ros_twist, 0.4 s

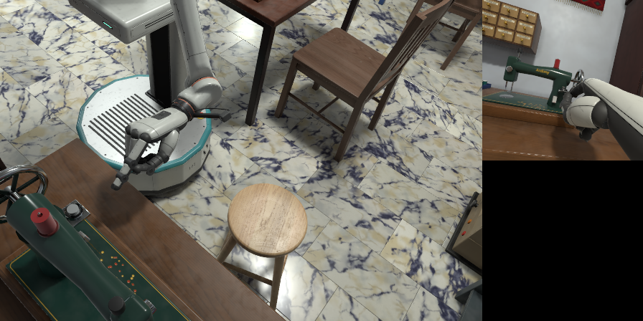R 477 601 91, 65 31 -69, 76 -25 60, 0, tips 41 115 132, 29 149 177, 8 47 109, -12 39 112, -28 50 141. Camera 768 1021 863, -52 -31 -80, -64 76 12

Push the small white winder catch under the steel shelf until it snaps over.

twist: {linear: {x: 0.038, y: 0.003, z: -0.025}, angular: {x: -0.22, y: -0.13, z: -0.17}}
gripper: {position: 0.000}
thumb: {thumb_x: 0.000, thumb_y: 0.000, thumb_z: 0.000}
index: {index_x: 0.000, index_y: 0.000, index_z: 0.000}
middle: {middle_x: 0.000, middle_y: 0.005, middle_z: -0.010}
ring: {ring_x: 0.000, ring_y: 0.003, ring_z: -0.009}
little: {little_x: 0.003, little_y: 0.001, little_z: -0.003}
